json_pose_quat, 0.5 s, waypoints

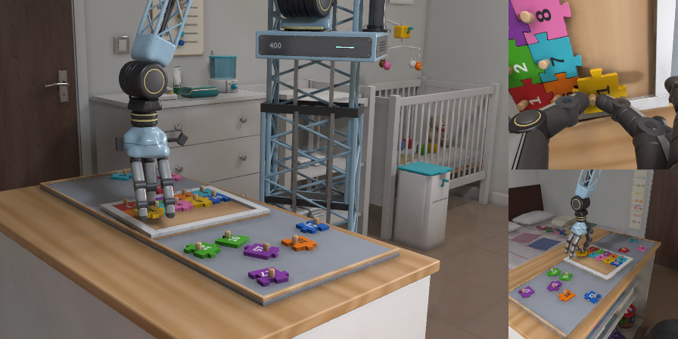R 715 -208 65, 0 0 -100, 76 65 0, 6, tips 0 -17 175, 30 97 175, 0 12 178, -30 94 176. Base. Camera 1973 451 480, -93 -29 -24, -30 95 1
{"arm": {"position": [0.715, -0.208, 0.065], "rotation": [0.001, 0.416, 0.909, -0.002], "gripper": 0.006, "thumb": [0.000, -0.017, 0.175], "index": [0.030, 0.097, 0.175], "middle": [0.000, 0.012, 0.178], "ring": [-0.030, 0.094, 0.176]}, "base": [0.000, 0.000, 0.000]}

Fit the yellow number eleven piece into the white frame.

{"arm": {"position": [0.715, -0.208, 0.059], "rotation": [0.001, 0.404, 0.915, -0.002], "gripper": 0.000, "thumb": [0.000, -0.011, 0.173], "index": [0.030, 0.094, 0.176], "middle": [0.000, 0.001, 0.173], "ring": [-0.030, 0.095, 0.176]}}
